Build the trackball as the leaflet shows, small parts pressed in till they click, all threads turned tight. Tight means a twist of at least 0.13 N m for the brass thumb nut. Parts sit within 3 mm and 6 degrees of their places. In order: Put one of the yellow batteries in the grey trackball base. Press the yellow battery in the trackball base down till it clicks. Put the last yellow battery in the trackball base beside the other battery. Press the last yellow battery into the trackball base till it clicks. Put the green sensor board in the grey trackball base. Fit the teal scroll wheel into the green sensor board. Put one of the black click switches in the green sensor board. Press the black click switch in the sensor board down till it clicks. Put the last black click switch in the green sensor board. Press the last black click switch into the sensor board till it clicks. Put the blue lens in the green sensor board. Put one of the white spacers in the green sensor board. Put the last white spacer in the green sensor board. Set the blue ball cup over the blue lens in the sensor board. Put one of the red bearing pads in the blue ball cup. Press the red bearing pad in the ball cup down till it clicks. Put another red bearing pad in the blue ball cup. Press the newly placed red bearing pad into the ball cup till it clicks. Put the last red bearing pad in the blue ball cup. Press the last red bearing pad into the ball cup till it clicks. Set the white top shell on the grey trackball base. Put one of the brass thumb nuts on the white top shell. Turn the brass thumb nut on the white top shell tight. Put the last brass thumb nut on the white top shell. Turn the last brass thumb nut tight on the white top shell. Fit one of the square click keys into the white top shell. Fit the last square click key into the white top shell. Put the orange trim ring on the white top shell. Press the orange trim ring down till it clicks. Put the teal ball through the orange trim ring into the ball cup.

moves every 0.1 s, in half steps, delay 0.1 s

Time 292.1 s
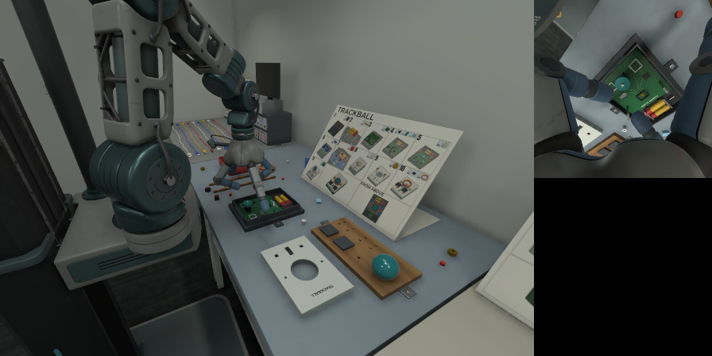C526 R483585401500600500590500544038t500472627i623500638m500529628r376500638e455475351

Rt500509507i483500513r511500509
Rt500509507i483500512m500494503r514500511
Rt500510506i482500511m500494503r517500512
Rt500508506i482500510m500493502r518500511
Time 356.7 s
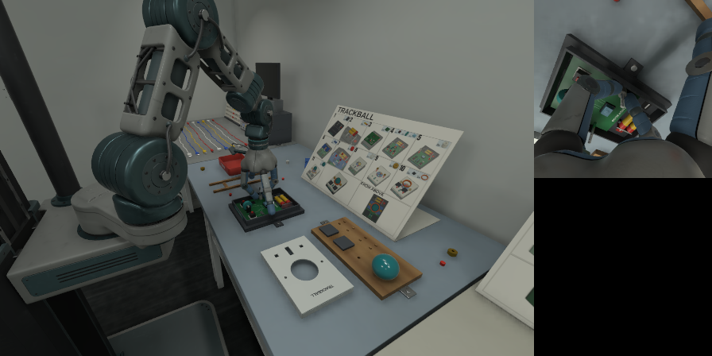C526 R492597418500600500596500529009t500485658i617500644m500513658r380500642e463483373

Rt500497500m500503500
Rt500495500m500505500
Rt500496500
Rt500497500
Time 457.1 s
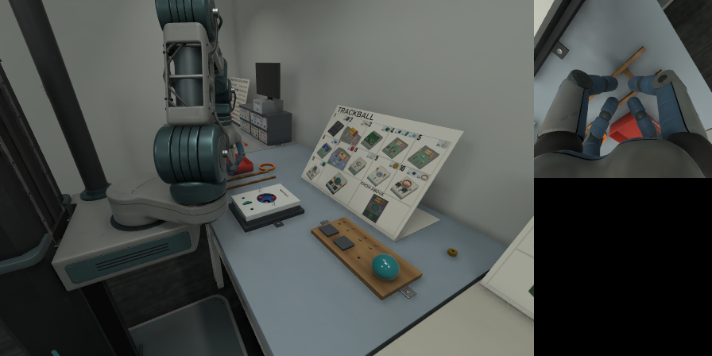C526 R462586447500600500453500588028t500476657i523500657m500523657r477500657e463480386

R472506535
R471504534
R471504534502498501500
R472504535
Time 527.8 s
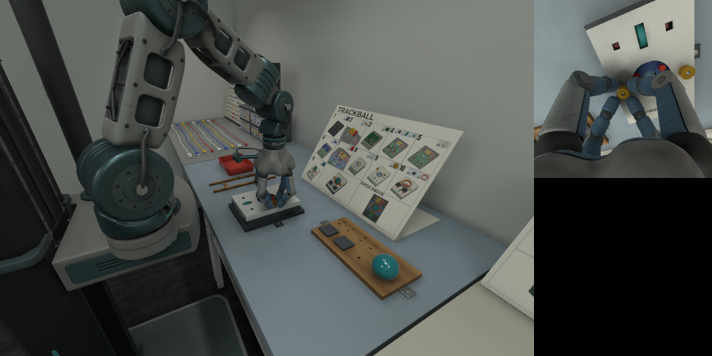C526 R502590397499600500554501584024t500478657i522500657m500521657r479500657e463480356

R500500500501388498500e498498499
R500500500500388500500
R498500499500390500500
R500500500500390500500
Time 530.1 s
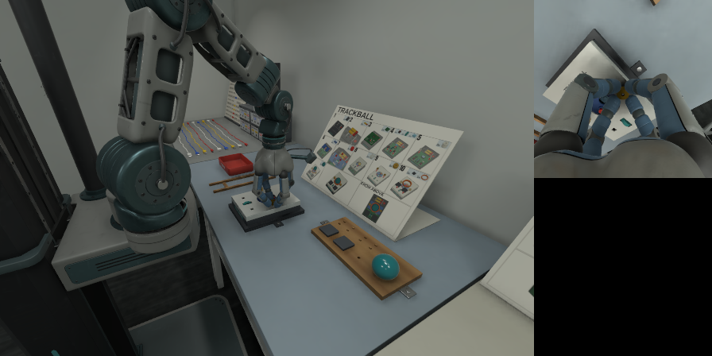C526 R502590397499600500413499450018t500482658i517500658m500519658r481500657e465478356

Rt500503498
Ri496500498r506500498
R500502500500524500500
R500502500500568500500e495504497
R500502500500600500500
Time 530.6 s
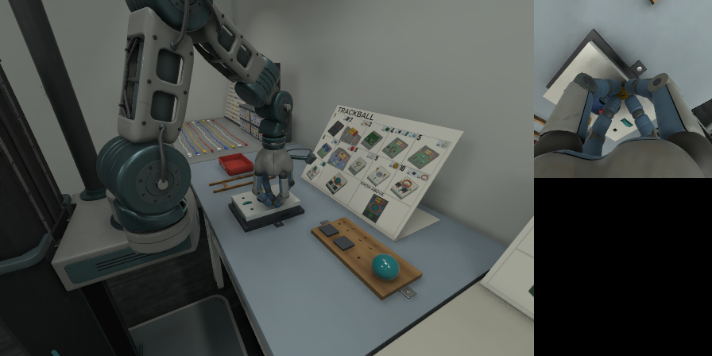C526 R502590397499600500410499456016t500483657i517500657m500518657r483500657e465478357

R500500500500610500500t500504498i495500497m500493497r506500497
R500500500500610500500i494500497r507500497
R500500500500610500500i493500497r507500497
R500500500500612500500e496506500
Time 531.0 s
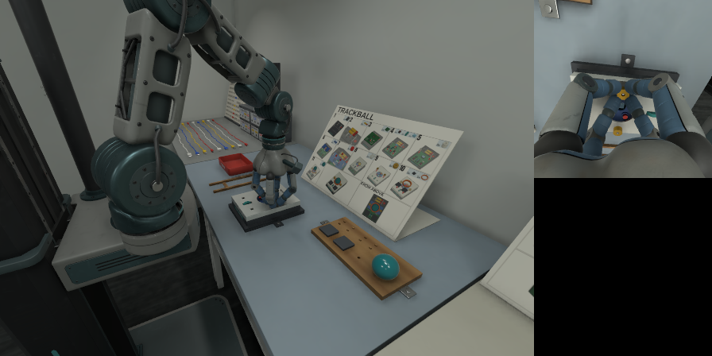C526 R502590397499600500405499531014t500484657i517500657m500517657r484500657e464479356

R500500500499612502500
R500500500499610502500
R502500501499610502500
R500500500498612499500e493506501
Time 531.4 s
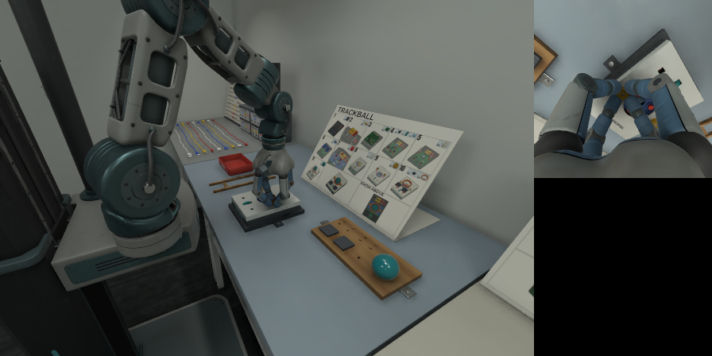C526 R502590397499600500458500591014t500484657i517500657m500517657r484500657e464480356

R500500500498612499500
R500500500500610500500
R503500499500610500500
R500500500500610500500
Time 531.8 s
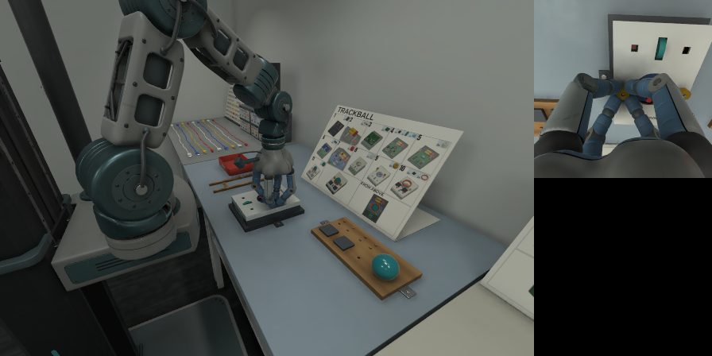C526 R502590397500600500538500592014t500484657i517500657m500517657r484500657e463480356

R500500500500612500500
R500500500500612500500e492506498
R500500500500610500500
R500500500500610500500
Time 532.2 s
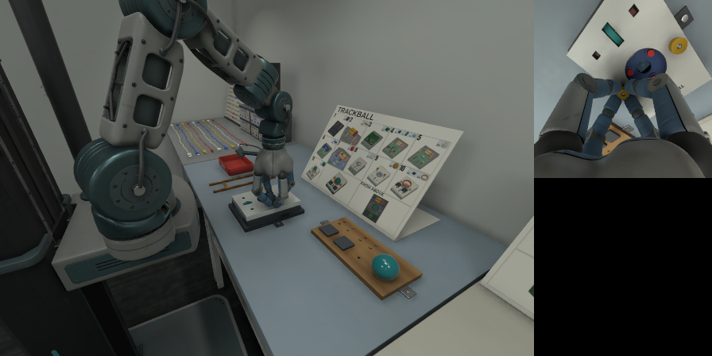C526 R502590397500600500594500534014t500484657i517500657m500517657r484500657e462481356

R501500498500610500500
R501500498500610500500e492506498
R500500500500612500500
R500500500500612500500
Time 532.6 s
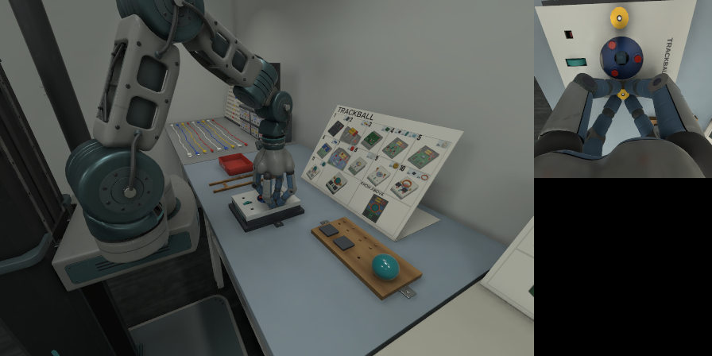C526 R502590397500600500589500455014t500483657i517500657m500516657r484500657e461482356

R500500500500610500500
R500500500500610500500
R500500500500612500500e491508500
R501500498500612500500
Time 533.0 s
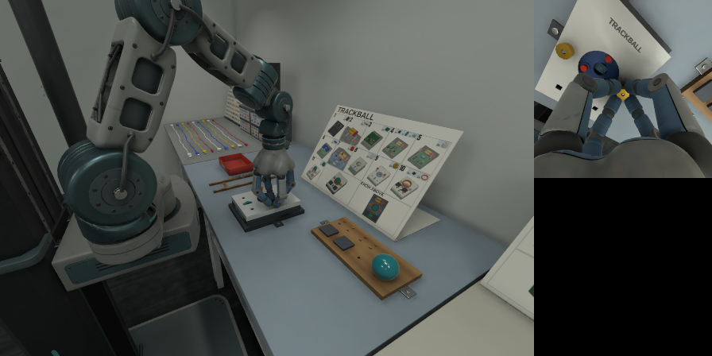C526 R502590397499600500527500404014t500484657i517500657m500516657r484500657e461483356

R500498500500610500500
R500500500500586500500i493499496r506499497
R500500500500542500500
hold
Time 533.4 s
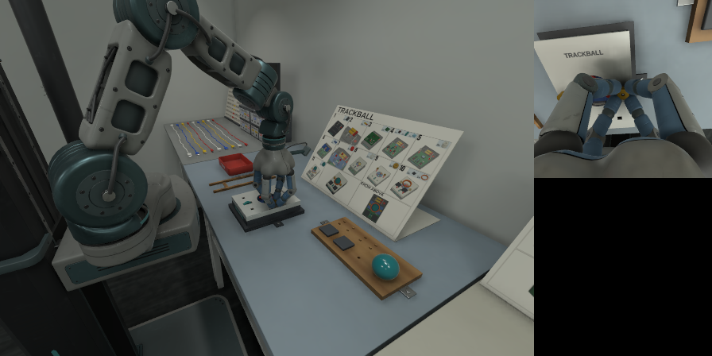C526 R502590397499600500454500411014t500484657i516500657m500516657r484500657e459484356

hold
R500498500t500503499i495499497m500496498r505499498
R500496500500492500500t500501499i498500499m500499499r502500499
R500496500500454500500t500499500i501500500m500501500r499500500
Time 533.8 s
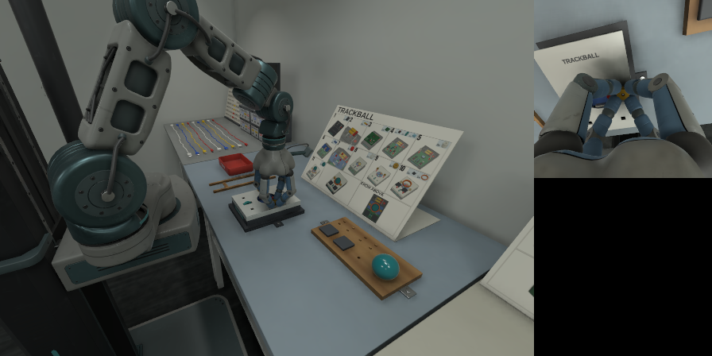C526 R502590397499600500450500414014t500483657i517500656m500517657r484500657e459484356

R501498498500414500500t500497500i503500500m500503500r497500500e498498499
R500498500501394498500
R498498499501390498500
R500500500500388500500m500501500r498500500
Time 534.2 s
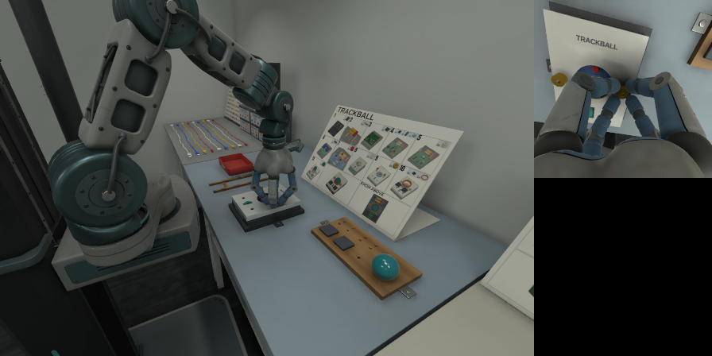C526 R502590397500600500500500400020t500481657i519500657m500519657r481500658e459483356

R502500501500388500500t500499500i501500500m500501500
R500500500500390500500i502500501m500502501
R500500500500390500500t500498501r499500500e502500501
R500500500500390500500
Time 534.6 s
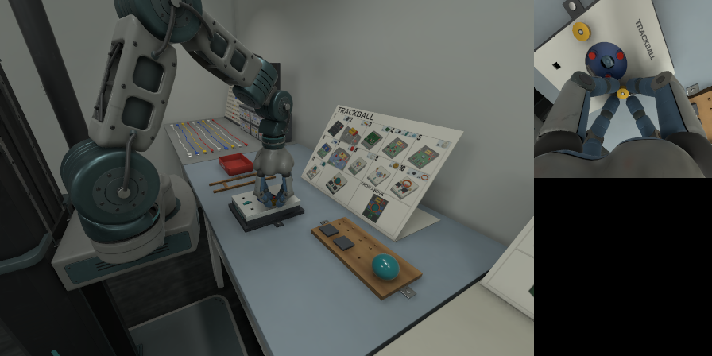C526 R502589397500600500574500432022t500480657i520500657m500520657r479500658e461482356

R500500500500390500500
R500500500500390500500
R500502500500388500500
R500500500500388500500e502500501
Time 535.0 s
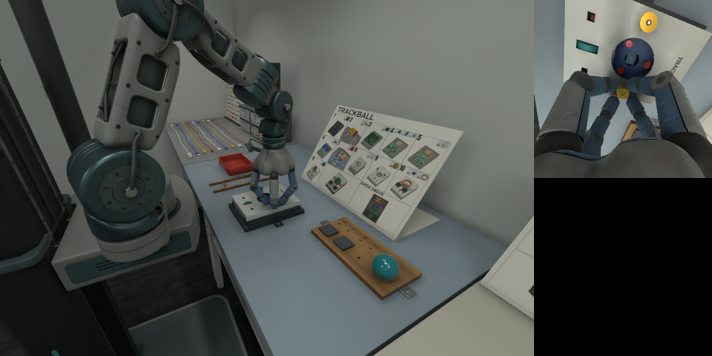C526 R502590397500600500600500508024t500478658i521500657m500521658r479500658e462481356

R500500500500390500500
R500500500500390500500
R500500500500390500500
R500500500500390500500
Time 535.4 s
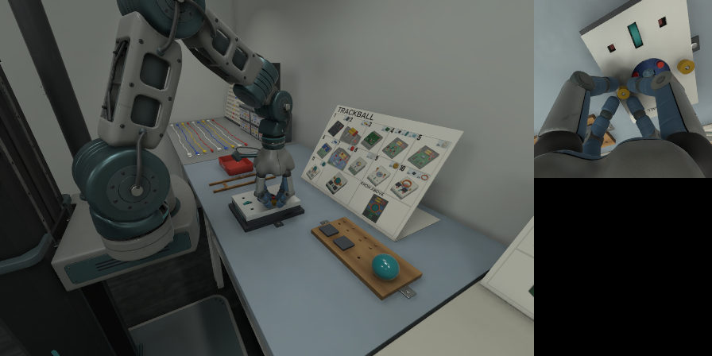C526 R502590397500600500562500579025t500478658i521500657m500521658r479500658e462480356

R500500500500390500500
R499500502500390500500e499502502
R499500502500390500500
R498498499500388500500
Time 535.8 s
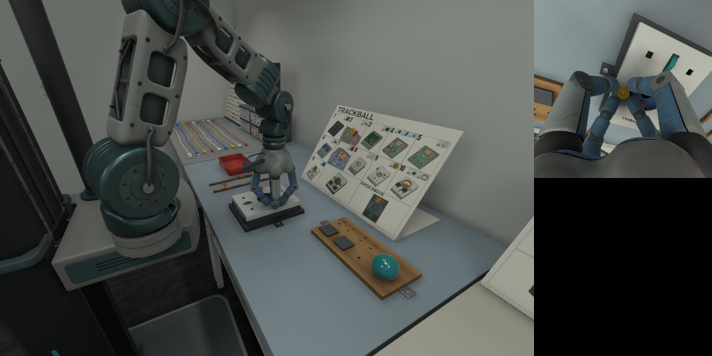C526 R503590397499600500484500599025t500478658i521500657m500521658r478500658e463480356

R502500501501388498500
R500500500501390498500
R498500499500390500500
R500500500500390500500
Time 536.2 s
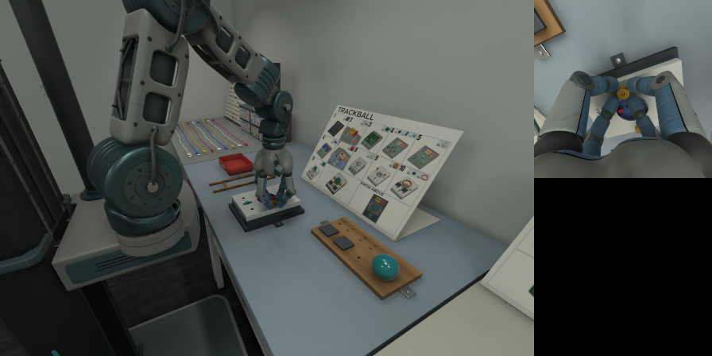C526 R502590397500600500417499555025t500478658i521500657m500521658r478500658e464479356

R502500501500390500500e498502499
R500500500500390500500
R498500499501396498500
R502500501501434498500
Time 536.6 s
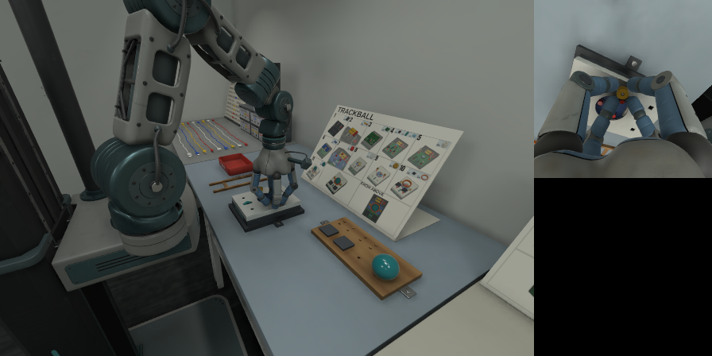C526 R502590397499600500403499477025t500478658i521500657m500521658r478500658e464479356

R500500500500476500500
hold
hold
Rt500506500i495500500m500494500r505500500
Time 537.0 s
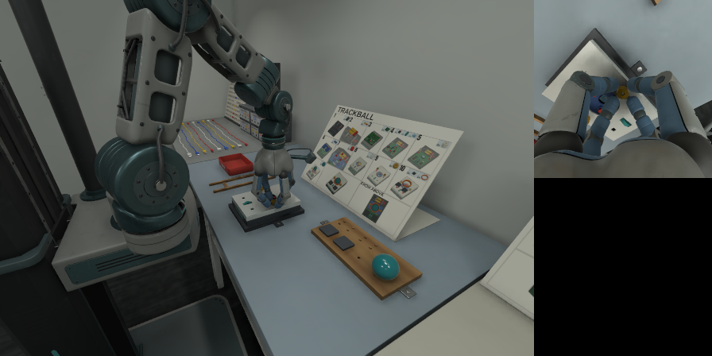C526 R502590397499600500414499449025t500478658i521500657m500521658r478500658e464479356

hold
Rt500506500i495500500m500494500r505500500
Rt500501500i495500500m500499500r506500500
Rt500504498i497500498m500495497r504500498
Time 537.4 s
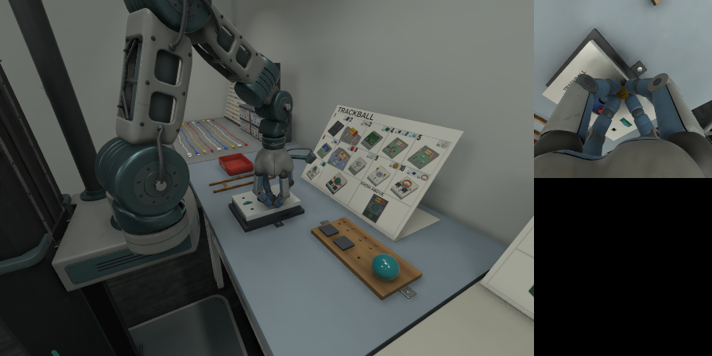C526 R502590397500600500414500450016t500483659i518500658m500517659r482500658e464479356

Rt500507497i492500496m500490495r508500496
Rr508500495
Rt500506497m500491496
R500502500500508500500
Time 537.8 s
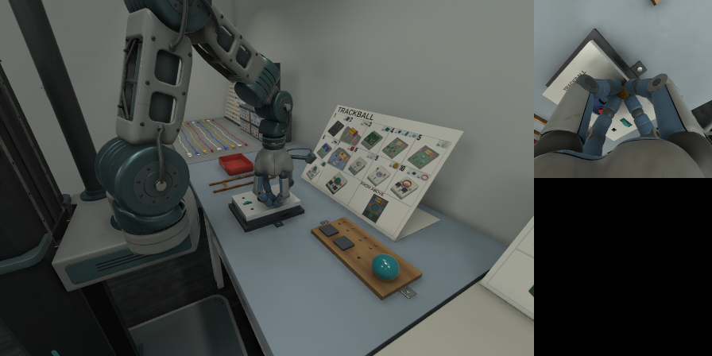C526 R502590397499600500414500450014t500484658i517500657m500516658r483500658e464479356

R500502500500546500500
R500500500500586500500
R500500500500606500500
R500502500500610500500
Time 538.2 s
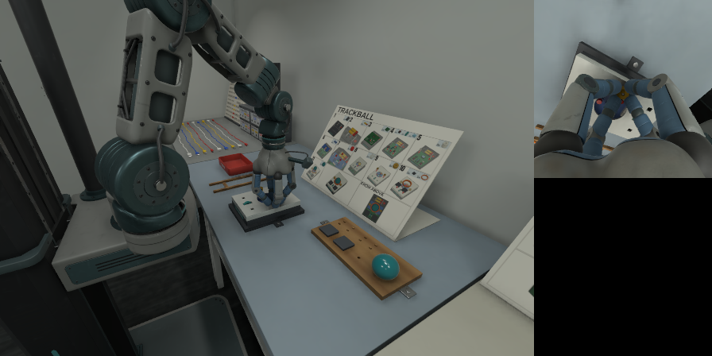C526 R502590397500600500400500490014t500484658i516500657m500516658r483500657e464479356

R500500500499612502500e496506500
R500500500499612502500
R500500500500612500500
R500500500500610500500
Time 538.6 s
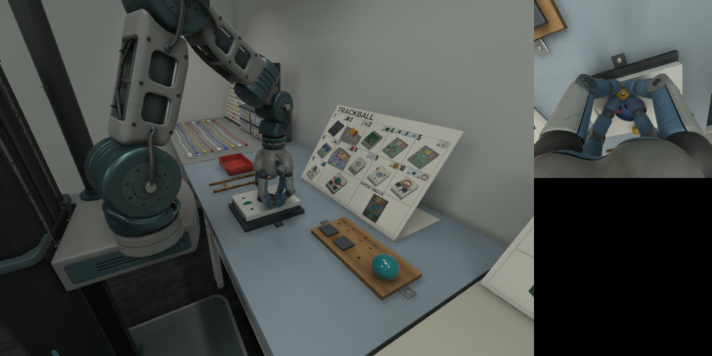C526 R502590397499600500426500567014t500484658i516500657m500516658r483500657e464479356

R500500500500610500500
R500500500499610502500e496508500
R500500500499612502500
R500500500500612500500
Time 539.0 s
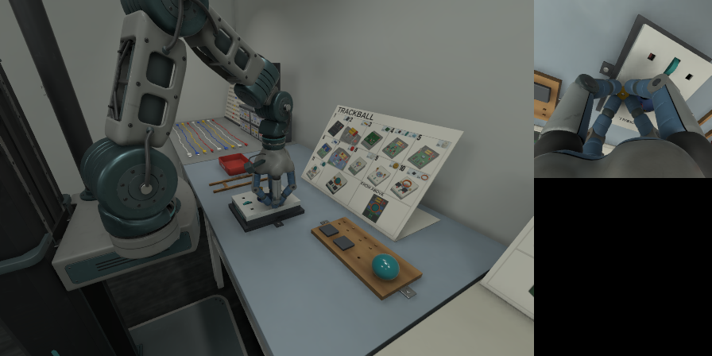C526 R502590397499600500498500600014t500484658i516500657m500516658r484500657e463480356

R500500500500610500500
R500500500500610500500
R500500500499610502500
R501500498499610502500e496508500
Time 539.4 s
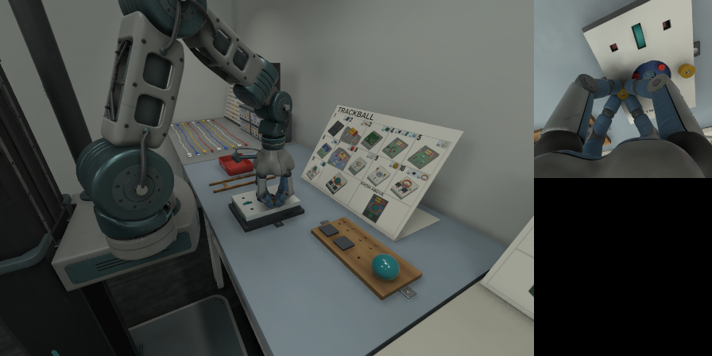C526 R502590397500600500572500569014t500484658i516500657m500516658r484500657e463480356

R501500498500612500500
R500500500500612500500
R502500501500610500500
R502500501500610500500
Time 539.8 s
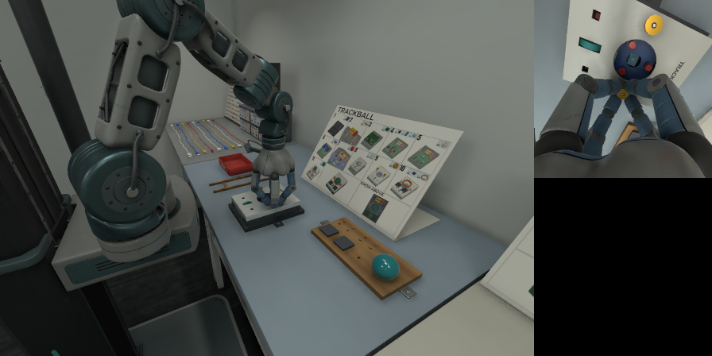C526 R502590397499600500600501494014t500484658i516500657m500516658r484500657e462481356

R500500500500612500500e493508501
R500500500500612500500
R498500499500610500500
R501500498500610500500
